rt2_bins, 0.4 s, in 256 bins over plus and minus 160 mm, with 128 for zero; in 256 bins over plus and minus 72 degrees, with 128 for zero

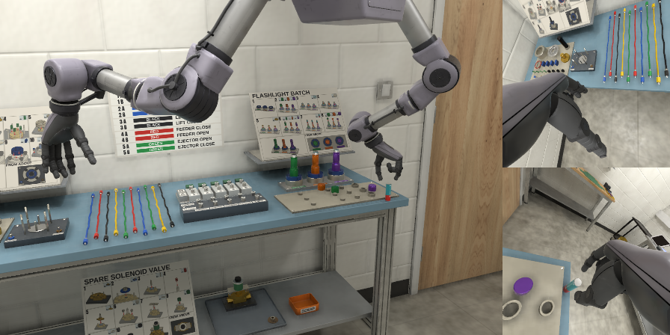R 35 -439 950, 0 0 -100, -87 -50 0, 24, tips 15 19 125, 23 74 126, 5 43 74, -11 40 66, -27 38 60. L 491 451 1140, -37 -5 -93, -93 -7 37, 96, tips 15 12 123, 26 -105 124, 5 -106 125, -16 -106 122, -40 -102 103. Base. Camera -441 945 1402, 60 -75 -28, -79 -61 -3

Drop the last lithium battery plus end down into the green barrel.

0 128 127 123 128 128 128 202 128 131 128 127 124 128 128 128 128 128 128 128 128 128 128 128 128 128 128 128 128 0 128 128 128 128 128 128 128 128 128 128 128 128 128 128 128 128 128 128
